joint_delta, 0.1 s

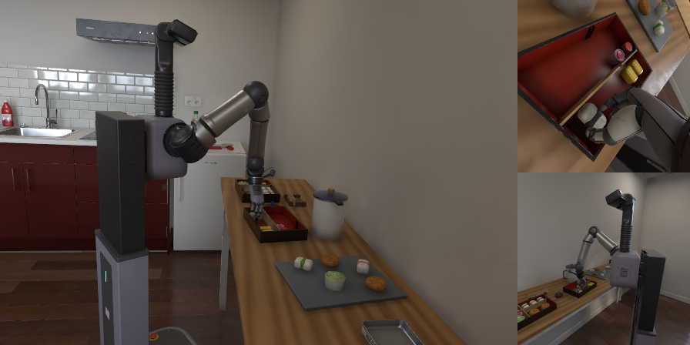R joints 133 12 14 122 120 35 -8, 386 -140 45, 16 38 -91, -34 -84 -42, 24, tips 12 14 104, 13 65 106, 5 36 62, -8 34 55. Torso joints 819. Base. Camera -490 -1211 557, 61 75 -25, 78 -62 7

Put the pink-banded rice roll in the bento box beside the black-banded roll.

R499498505497501498503501t500500500i500500500r500500499
